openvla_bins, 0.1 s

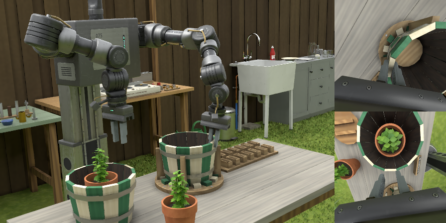R -164 96 1474, 5 97 22, -75 -10 65, 30. L 185 129 1709, -8 96 27, -91 -18 38, 11. Base. Camera 684, -4 -97 -22

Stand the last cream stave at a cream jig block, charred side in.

128 128 128 128 128 128 69 128 128 128 128 128 128 56 128 128 128
